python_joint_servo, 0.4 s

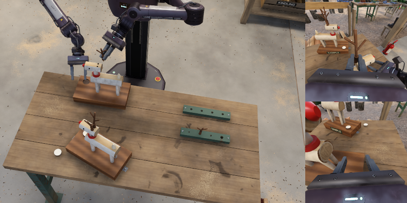R joints 69 78 -98 127 -8 -39 -89, 529 -222 129, 80 17 -57, 21 -98 0, 58. L joints 112 27 -96 120 -55 -35 -31, 520 -71 329, 75 -43 -50, -50 -87 0, 11. Torso joints 739. Base. Camera 1550 259 1547, -55 -3 -83, -15 99 6
right.servo_j([1.207, 1.354, -1.709, 2.212, -0.144, -0.673, -1.552])
right.gripper.move(0.058)
left.servo_j([1.949, 0.467, -1.672, 2.095, -0.962, -0.615, -0.548])
left.gripper.move(0.011)
torso.move(0.739)
base.move(0.000, 0.000, 0.000)

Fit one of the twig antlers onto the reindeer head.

right.servo_j([1.207, 1.354, -1.709, 2.214, -0.146, -0.675, -1.551])
left.servo_j([1.917, 0.357, -1.689, 1.974, -0.928, -0.634, -0.574])
left.gripper.move(0.000)
